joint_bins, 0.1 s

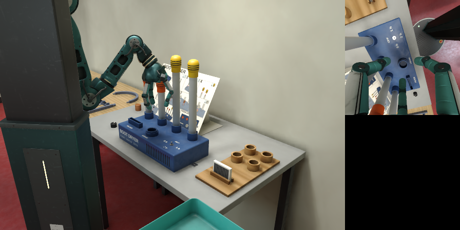R joints 54 2 136 -27 -102 -160, 209 -279 241, -7 -4 -100, 0 100 -4, 62, tips 0 -39 153, 34 20 153, -34 20 153. Torso joints 745. Base. Camera -911 -488 676, 91 12 -39, 12 -99 -1

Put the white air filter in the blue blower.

145 131 115 137 140 127 108 128 128 128 128 128 128 128 128 128 128 128 128 128
